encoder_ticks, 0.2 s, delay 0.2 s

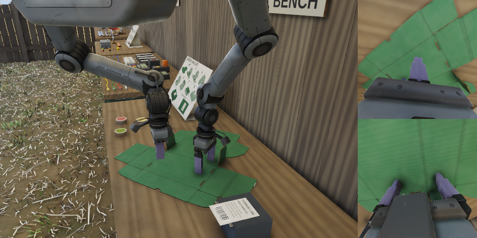R joints 55 5 -125 56 -41 -10 60, 392 -80 15, 0 0 -100, 100 -5 0, 94. L joints 29 20 -79 85 -62 -53 86, 278 52 78, 0 0 -100, 75 66 0, 0. Torso joints 679. Base. Camera -461 -436 611, 80 44 -40, 48 -88 -2
2679,2102,630,2683,1576,1929,2736,94,2373,2280,1153,3017,1339,1440,3025,0,679,0,0,2048

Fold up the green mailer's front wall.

2667,2092,625,2652,1585,1940,2726,94,2374,2286,1055,3056,1393,1430,2883,0,678,0,0,2048
